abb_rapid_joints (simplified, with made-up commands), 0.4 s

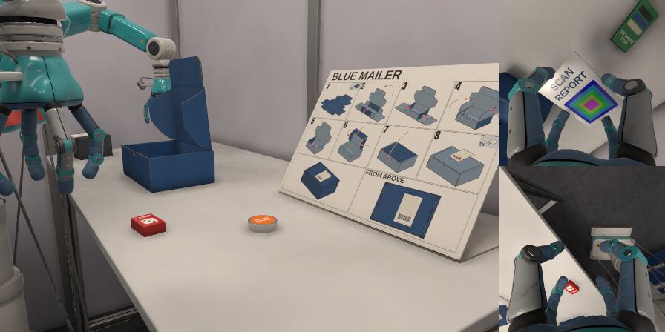R joints 60 86 -65 125 -90 78 98, 359 -356 147, 0 1 -100, -71 71 1, 70, tips 0 -42 123, 42 0 123, 0 42 123, -42 0 123. L joints 53 107 -72 122 -85 64 140, 312 486 133, 1 0 -100, -38 93 0, 68, tips 0 45 123, 57 0 123, 0 -37 123, -56 0 124. Torso joints 520. Base. Camera 578 -774 244, 0 98 -21, 100 0 -2
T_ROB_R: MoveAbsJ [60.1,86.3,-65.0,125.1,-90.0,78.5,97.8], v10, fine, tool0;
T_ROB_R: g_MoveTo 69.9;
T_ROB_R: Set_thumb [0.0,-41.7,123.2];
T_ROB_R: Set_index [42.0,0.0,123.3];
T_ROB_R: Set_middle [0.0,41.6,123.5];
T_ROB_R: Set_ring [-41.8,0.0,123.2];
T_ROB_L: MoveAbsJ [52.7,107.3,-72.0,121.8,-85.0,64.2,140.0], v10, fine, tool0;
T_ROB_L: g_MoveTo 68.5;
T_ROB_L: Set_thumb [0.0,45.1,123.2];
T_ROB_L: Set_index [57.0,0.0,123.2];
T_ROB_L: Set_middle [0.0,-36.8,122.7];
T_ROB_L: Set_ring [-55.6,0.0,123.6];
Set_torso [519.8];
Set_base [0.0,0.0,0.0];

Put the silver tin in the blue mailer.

T_ROB_R: MoveAbsJ [60.2,86.0,-65.0,124.9,-90.1,78.6,97.9], v80, fine, tool0;
T_ROB_R: g_MoveTo 70.5;
T_ROB_R: Set_thumb [0.0,-42.0,123.3];
T_ROB_R: Set_index [42.3,0.0,123.3];
T_ROB_R: Set_middle [0.0,42.0,123.5];
T_ROB_R: Set_ring [-42.5,0.0,123.5];
T_ROB_L: MoveAbsJ [52.6,107.3,-72.0,121.6,-85.0,64.1,139.9], v100, fine, tool0;
T_ROB_L: g_MoveTo 53.7;
T_ROB_L: Set_thumb [0.0,31.5,121.3];
T_ROB_L: Set_index [28.0,1.0,121.5];
T_ROB_L: Set_middle [2.0,-12.8,115.7];
T_ROB_L: Set_ring [-28.5,1.0,121.6];
Set_base [-2.0,-2.8,3.7];
